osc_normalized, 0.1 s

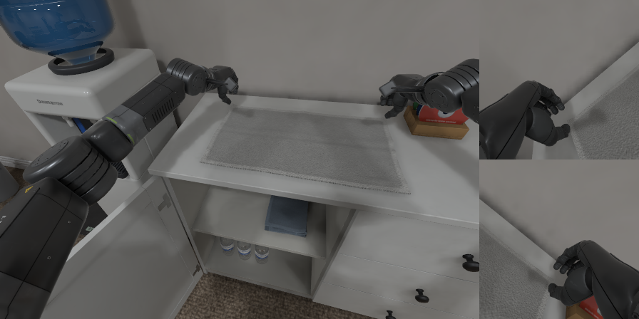R 828 -205 441, 37 4 -93, 92 11 37, 26, tips 15 26 124, 21 67 125, 4 67 125, -13 68 122, -27 70 109. L 836 244 441, 42 -7 -90, -89 17 -43, 26, tips 15 -26 124, 21 -67 125, 4 -68 125, -13 -67 121, -28 -70 109. Camera 198 24 789, 69 23 -68, 26 -96 -6

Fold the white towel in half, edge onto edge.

[-0.142, -0.010, 0.015, -0.009, 0.054, 0.079, 0.46, 0.000, 0.000, 0.000, 0.000, 0.000, 0.000, 0.000, 0.000, 0.000, 0.000, 0.000, 0.000, 0.000, 0.000, 0.000, -0.141, 0.010, 0.014, 0.019, 0.060, -0.074, 0.45, 0.000, 0.000, 0.000, 0.000, 0.000, 0.000, 0.000, 0.000, 0.000, 0.000, 0.000, 0.000, 0.000, 0.000, 0.000]
